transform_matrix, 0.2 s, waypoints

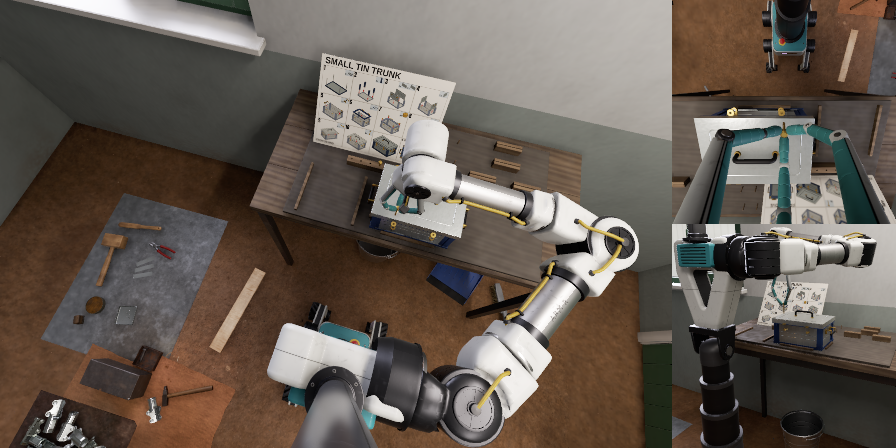R 442 -43 228, 1 1 -100, 50 87 1, 7, tips 0 -10 199, 9 5 199, -8 5 200. Base. Camera 43 10 1049, 34 11 -93, 29 -96 0
matrix: -0.866 0.500 0.009 0.442 0.500 0.866 0.006 -0.043 -0.005 0.010 -1.000 0.228; gripper: 0.007; thumb: 0.000 -0.010 0.199; index: 0.009 0.005 0.199; middle: -0.008 0.005 0.200
base: 0.000 0.000 0.000

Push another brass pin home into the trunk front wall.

matrix: -0.867 0.499 0.001 0.432 0.499 0.867 0.005 -0.048 0.001 0.004 -1.000 0.214; gripper: 0.000; thumb: 0.000 -0.002 0.196; index: -0.003 -0.001 0.194; middle: 0.004 -0.003 0.195
